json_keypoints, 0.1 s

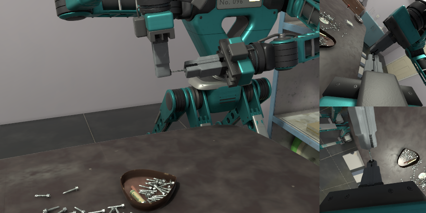R 420 -367 179, 2 10 -99, 99 -16 0, 2. L 430 -307 178, -16 -98 -10, -79 6 61, 5. Camera 1130 -619 404, -88 30 -38, 33 94 -1
{"right": {"points": [417.6, -378.6, 298.1, 409.0, -364.8, 178.7, 430.8, -368.2, 178.8]}, "left": {"points": [448.9, -188.8, 190.1, 420.5, -305.9, 185.0, 439.9, -307.4, 170.1]}}

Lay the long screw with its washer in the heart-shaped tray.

{"right": {"points": [417.4, -378.2, 297.8, 409.5, -364.6, 178.4, 429.3, -367.7, 178.4]}, "left": {"points": [449.6, -189.3, 190.0, 416.9, -306.1, 188.3, 445.1, -308.3, 166.7]}}
